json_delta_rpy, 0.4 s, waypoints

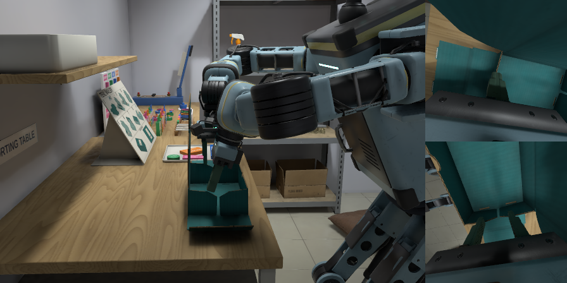R 452 -124 80, 0 1 -100, 100 3 0, 52. L 467 109 82, 31 0 -95, 2 -100 1, 0. Base. Camera 476 1060 439, -1 -97 -25, -100 1 -1

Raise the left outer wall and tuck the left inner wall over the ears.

{"right": {"position": {"x": 0.3, "y": 0.7, "z": -7.7}, "rotation": {"roll": 0.1, "pitch": -0.5, "yaw": 0.0}}, "left": {"position": {"x": -13.0, "y": 89.1, "z": 30.0}, "rotation": {"roll": -10.5, "pitch": 8.2, "yaw": -2.2}}, "base": {"forward": 0.0, "left": -0.1, "turn_left": 0.0}}
